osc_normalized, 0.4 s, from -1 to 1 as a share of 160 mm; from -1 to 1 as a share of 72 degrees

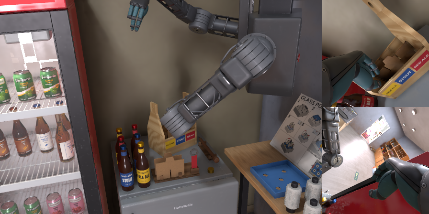R 495 145 702, 24 29 -93, -34 92 20, 30, tips 15 24 124, 23 69 125, 7 70 125, -10 40 66. L 456 -86 160, 30 17 -94, -80 58 -15, 17, tips 15 -30 125, 24 -62 126, 6 -63 125, -10 -40 66. Base. Camera -74 1145 843, 40 -83 -39, -91 -41 -6

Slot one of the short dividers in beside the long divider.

[0.000, 0.000, 0.000, 0.000, 0.000, 0.000, 0.36, 0.000, 0.000, 0.000, 0.000, 0.000, 0.000, 0.000, 0.000, 0.000, 0.000, 0.000, 0.000, -0.237, 0.520, 0.013, 0.006, -0.044, -0.112, 0.64, 0.000, 0.000, 0.000, 0.000, 0.000, 0.000, 0.000, 0.000, 0.000, 0.000, 0.000, 0.000, 0.000, 0.000, 0.000]
